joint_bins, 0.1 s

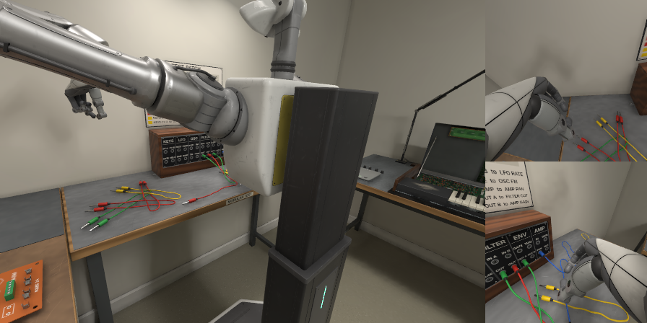R joints 98 59 -103 144 -132 98 3, 473 -219 165, 47 24 -85, 46 -89 0, 5, tips 17 35 123, 19 66 124, 7 47 80, -11 43 71. L joints 116 108 -102 123 -97 65 -106, 502 375 334, 12 -23 -97, -88 -47 0, 5, tips 17 -35 122, 19 -66 123, 7 -47 80, -11 -43 71. Torso joints 749. Base. Camera -348 485 451, 71 -63 -32, -65 -76 6

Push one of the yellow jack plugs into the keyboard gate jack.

122 124 126 125 121 129 130 11 128 128 128 128 128 128 128 128 128 128 128 128 128 128 128 128 128 128 128 12 128 128 128 128 128 128 128 128 128 128 128 128 128 128 128 128
